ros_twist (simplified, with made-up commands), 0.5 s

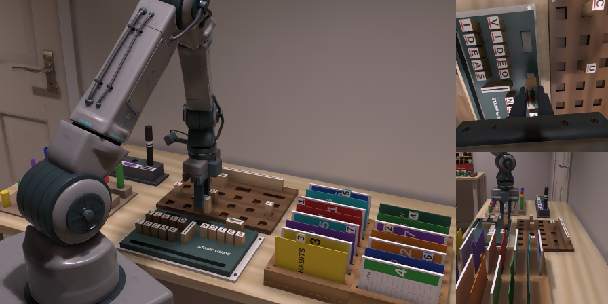R 478 159 884, 0 1 -100, 92 39 0, 17. Base. Camera -271 -719 1532, 63 66 -41, 73 -69 1

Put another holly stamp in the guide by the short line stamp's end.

twist: {linear: {x: -0.004, y: -0.004, z: -0.045}, angular: {x: 0.00, y: 0.00, z: 0.00}}
gripper: {position: 0.010}
cmd_vel: {linear: {x: 0.000, y: 0.000}, angular: {z: 0.000}}
